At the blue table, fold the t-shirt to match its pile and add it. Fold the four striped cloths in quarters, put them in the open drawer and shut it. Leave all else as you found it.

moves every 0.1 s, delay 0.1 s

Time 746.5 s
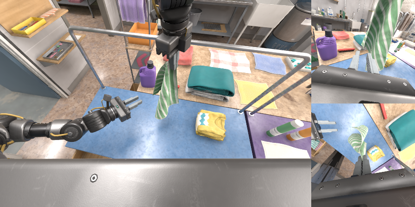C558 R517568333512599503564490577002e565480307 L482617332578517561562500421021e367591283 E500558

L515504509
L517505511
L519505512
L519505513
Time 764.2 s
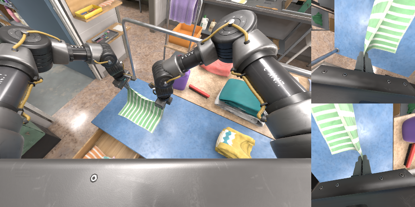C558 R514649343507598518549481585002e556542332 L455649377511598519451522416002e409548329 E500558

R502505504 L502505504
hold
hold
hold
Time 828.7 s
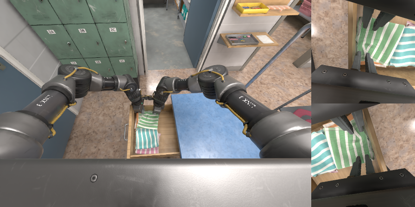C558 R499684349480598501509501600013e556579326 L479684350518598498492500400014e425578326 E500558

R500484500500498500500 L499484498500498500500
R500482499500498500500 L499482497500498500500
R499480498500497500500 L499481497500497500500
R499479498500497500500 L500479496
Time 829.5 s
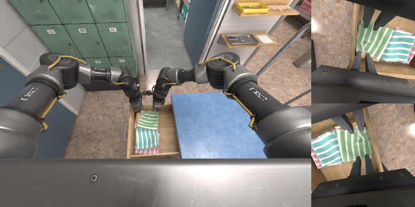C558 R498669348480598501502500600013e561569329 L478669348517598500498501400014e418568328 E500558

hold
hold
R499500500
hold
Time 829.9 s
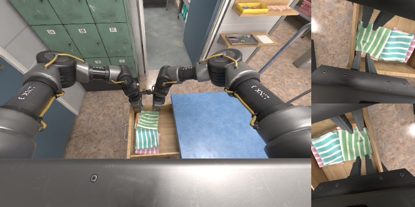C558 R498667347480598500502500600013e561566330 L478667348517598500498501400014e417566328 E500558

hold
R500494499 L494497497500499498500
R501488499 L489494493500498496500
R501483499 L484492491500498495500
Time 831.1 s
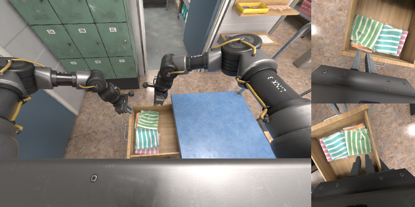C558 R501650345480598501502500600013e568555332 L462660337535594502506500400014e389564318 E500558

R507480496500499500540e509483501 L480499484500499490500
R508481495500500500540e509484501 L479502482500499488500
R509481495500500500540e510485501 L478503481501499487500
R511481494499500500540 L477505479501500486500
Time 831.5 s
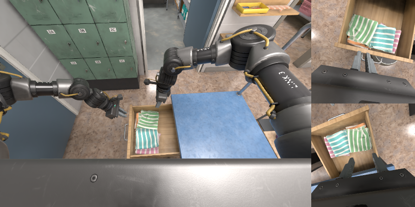C558 R504642344480598500502500600056e571549332 L454660331548587503508500400014e374566307 E500558

R514481494500500500540 L478505479501500486500
R515483493500500500532 L482506480501500486500
R517483494 L485507481501500486500
R517484494 L488508485501500487500
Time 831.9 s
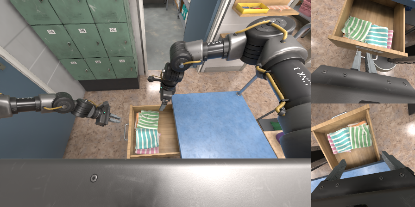C558 R509634341480598501502500600110e578543332 L445663322565576505508500400014e362569291 E500558

R518485494 L492508488501500488500
R519486493 L496509490501500490500
R519487493 L498509492501500493500
R519488493 L500510493501500495500
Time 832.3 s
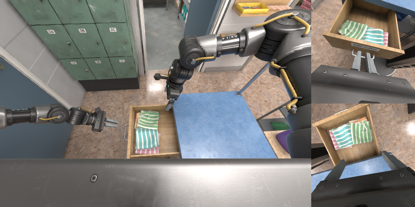C558 R517628338480598501502500600110e586539330 L442666317576565506507500400014e358574283 E500558

R519490493 L500511495500500496500
R518491494 L500512495500500496500
R517491494e515490494 L500511497500500496500
R516492495 L500511497500500496500
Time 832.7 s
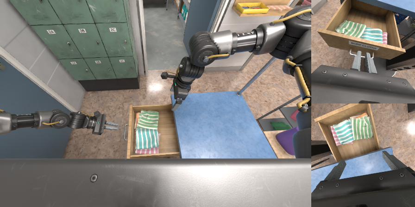C558 R524624336480598500502500600110e594536328 L442671315580560506507500400014e359578281 E500558

R514494495 L500510498500500497500
R509496497 L500507499
hold
hold
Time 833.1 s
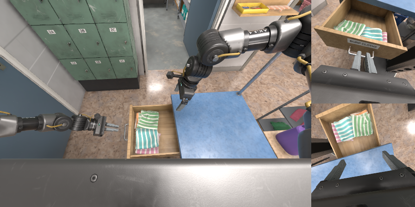C558 R529622334480598500502500600110e599533326 L442674315582557506507500400014e360581281 E500558

hold
hold
L503504501501500499500
L507509501
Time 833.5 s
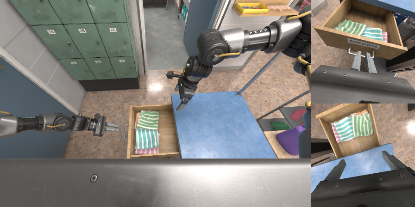C558 R529622334480598500502500600110e600533326 L442674315582557506507500400014e360581281 E500558

L512514501
L514516502
L517515501
L517512502e512511509
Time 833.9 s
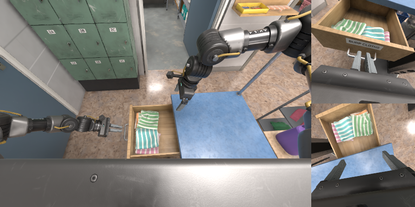C558 R529622334480598500502500600110e599533326 L447680315582557506507500400014e364586283 E500558

L517509501e511509509
L515506501
L513504501
L510502500
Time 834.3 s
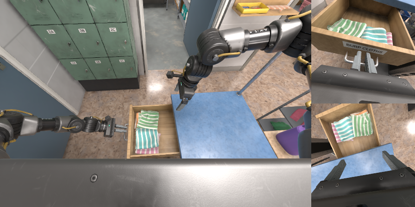C558 R529621334480598500502500600110e599533326 L454683316582557506507500400014e368590286 E500558

L508501500
L508500500
L508499501
L510499501
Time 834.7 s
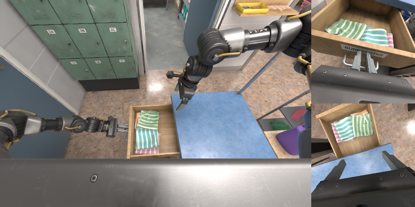C558 R529621334480598500502500600110e600533326 L457684316582557506507500400014e370592287 E500558

L513499501
L515499501
L517499501
L519499502
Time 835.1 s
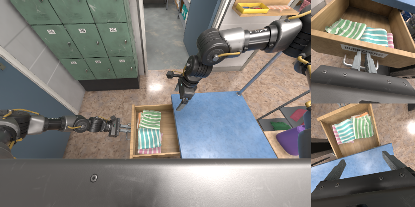C558 R529621334480598500502500600110e600533326 L461684316582557506507500400014e372593288 E500558

L520499502
L521499502
L524499502
L525499502
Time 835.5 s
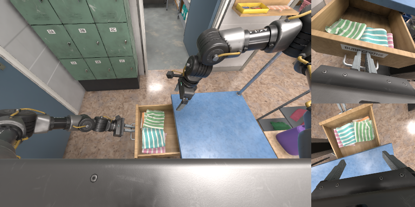C558 R529621334480598500502500600110e600533326 L468684317582557506507500400014e375595290 E500558

L526499502e514505510
L526499502e515505510
L526499503
L526499503
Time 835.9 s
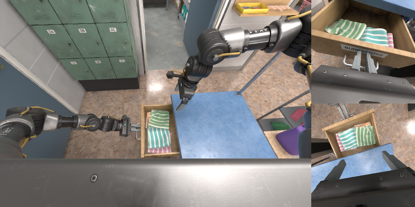C558 R529622334480598500502500600110e600533326 L477684317582557506507500400014e380597294 E500558

L527498503
L526498503
L527498503
L526498503
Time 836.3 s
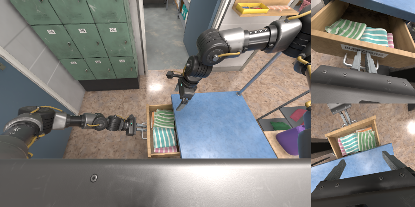C558 R529622334480598500502500600110e600533326 L487684318582557506507500400014e386600296 E500558

L526498503
L526498503
L526499503
L525499503
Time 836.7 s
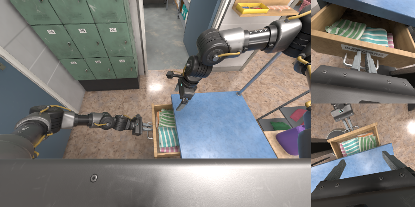C558 R529622334480598500502500600110e600533326 L496684319582557506507500400014e393603298 E500558

L525498502
L524498502e518504508
L523498502
L522499502
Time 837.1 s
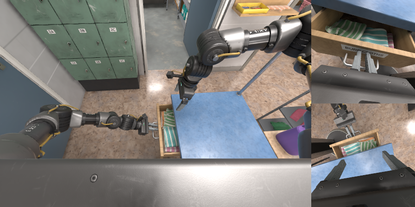C558 R529622334480598500502500600110e600533326 L505684319582557506507500400014e399605301 E500558

L520498502
L519498502
L518498502
L517498502
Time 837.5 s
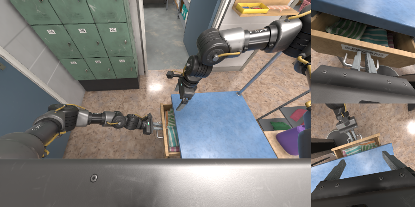C558 R529621334480598500502500600110e600533326 L512684320582557506507500400014e405607302 E500558

L515499502
L514499502
L512499502
L510499502
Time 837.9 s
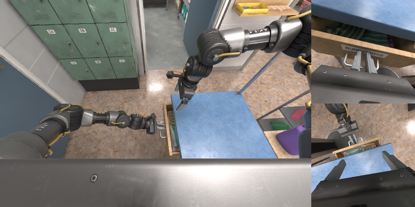C558 R529621334480598500502500600110e600533326 L517684320582557506507500400014e409608303 E500558

L508499501
L507499501
hold
L504499501
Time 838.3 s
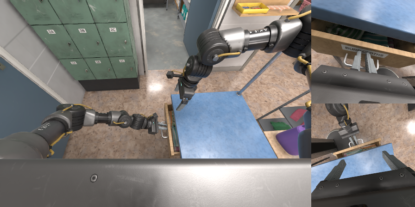C558 R529622334480598500502500600110e600533326 L519684320582557506507500400014e411608304 E500558

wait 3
L504499501
L506499501500500500500
L507499501
L508499501
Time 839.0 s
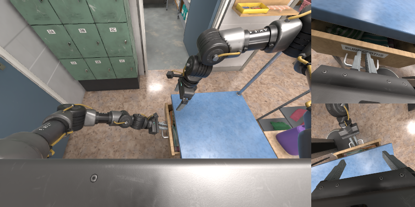C558 R529622334480598500502500600110e600533326 L520684321582557506507500400014e412608304 E500558

L508499501
L509499501
L509499501
L509499501
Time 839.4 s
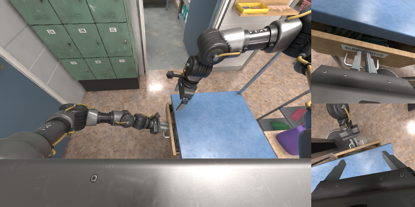C558 R529622334480598500502500600110e600533326 L522684321582558506507500400014e414609304 E500558

L508499501
L508499501
L508499501
L508499501
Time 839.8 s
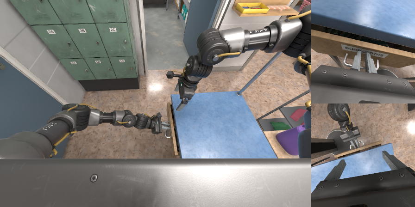C558 R529622334480598500502500600110e600533326 L525684321582558506507500400014e416609304 E500558

L509499501
L509499501
L508499501
L506499501
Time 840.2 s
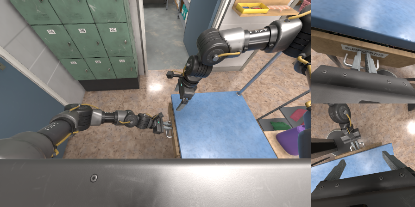C558 R529622334480598500502500600110e600533326 L527684321582557506507500400014e419610304 E500558

L506499501e506498503
L506499501
L506499501
L506499501
